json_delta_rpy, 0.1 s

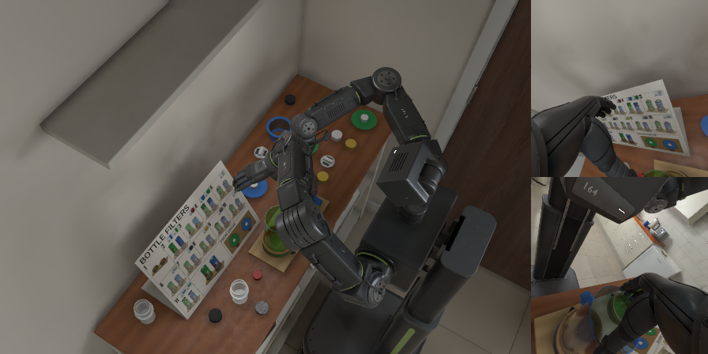R 394 -81 195, -1 1 -100, -55 84 1, 81, tips 13 -12 103, 18 89 104, 3 88 105, -11 85 103, -23 81 89. L 482 79 347, 0 0 -100, -79 -61 0, 81, tips 13 20 97, 18 -99 98, 3 -100 99, -10 -100 96, -23 -97 79. Base. Camera 25 772 1704, 28 -45 -85, -85 -53 0

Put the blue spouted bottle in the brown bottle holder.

{"right": {"thumb": {"thumb_x": 0.0, "thumb_y": -1.6, "thumb_z": -0.5}, "index": {"index_x": 0.1, "index_y": 1.2, "index_z": -0.1}, "middle": {"middle_x": 0.0, "middle_y": 1.2, "middle_z": -0.1}, "ring": {"ring_x": -0.1, "ring_y": 2.1, "ring_z": 0.0}, "little": {"little_x": 0.1, "little_y": 1.4, "little_z": -0.7}}}
